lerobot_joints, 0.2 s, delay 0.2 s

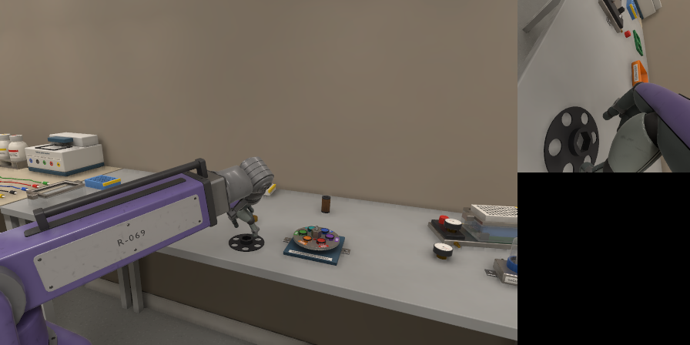R joints 27 98 20 39 -81 -102, 593 -147 44, 35 -15 -92, 39 92 0, 38, tips 15 8 122, 15 87 123, 7 36 87, -8 31 79, -18 33 70. Torso joints 516. Base. Camera -132 -501 431, 88 38 -27, 40 -92 0
{"j1.pos": 27.0, "j2.pos": 98.0, "j3.pos": 19.5, "j4.pos": 39.1, "j5.pos": -80.9, "j6.pos": -102.3, "grip.pos": 41, "thumb_x.pos": 15.0, "thumb_y.pos": 8.0, "thumb_z.pos": 122.1, "index_x.pos": 15.5, "index_y.pos": 86.9, "index_z.pos": 122.6, "middle_x.pos": 6.5, "middle_y.pos": 35.9, "middle_z.pos": 86.8, "ring_x.pos": -8.3, "ring_y.pos": 31.3, "ring_z.pos": 78.6, "little_x.pos": -18.0, "little_y.pos": 32.5, "little_z.pos": 70.4, "t1.pos": 516.3, "forward.pos": 0.0, "left.pos": 0.0, "turn_left.pos": 0.0}

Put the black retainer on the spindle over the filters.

{"j1.pos": 27.0, "j2.pos": 96.9, "j3.pos": 18.2, "j4.pos": 39.2, "j5.pos": -80.1, "j6.pos": -102.8, "grip.pos": 35, "thumb_x.pos": 15.0, "thumb_y.pos": 13.5, "thumb_z.pos": 122.1, "index_x.pos": 15.5, "index_y.pos": 80.9, "index_z.pos": 122.6, "middle_x.pos": 6.3, "middle_y.pos": 35.4, "middle_z.pos": 86.1, "ring_x.pos": -8.2, "ring_y.pos": 31.2, "ring_z.pos": 78.2, "little_x.pos": -17.8, "little_y.pos": 32.7, "little_z.pos": 71.0, "t1.pos": 516.3, "forward.pos": -0.1, "left.pos": 0.2, "turn_left.pos": 0.0}
